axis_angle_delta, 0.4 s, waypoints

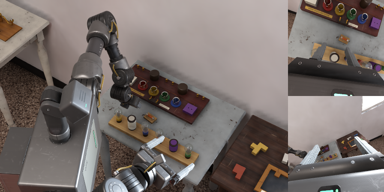R 408 -64 720, 60 73 -32, 74 -66 -12, 110. L 209 570 165, 20 44 -88, 91 -42 0, 59. Base. Camera 388 -764 1798, -6 65 -76, 100 8 -1

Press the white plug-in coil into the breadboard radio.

right position: 0.0 0.0 0.0
left position: -0.6 -3.4 -5.6; rotation: 0.00 0.02 -1.00 1.8
base: 0.0 0.0 0.0
